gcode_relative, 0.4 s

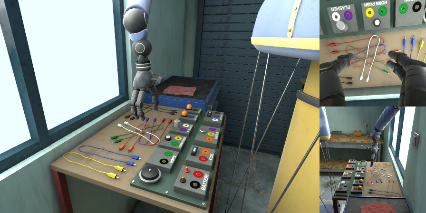R 574 -186 139, -6 2 -100, 60 80 -2, 94, tips 0 -64 177, 15 52 178, -15 52 178. Base. Camera 600 580 453, -10 -93 -36, -99 10 1

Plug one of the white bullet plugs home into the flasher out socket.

G91 G1 X-1.1 Y-25.1 Z-54.9 A-1.0 B-2.3 C-4.8 S59.4
M100 (thumb) 0.0 12.3 0.1
M100 (index) 0.0 -16.1 -18.1
M100 (middle) 0.0 -16.2 -18.1
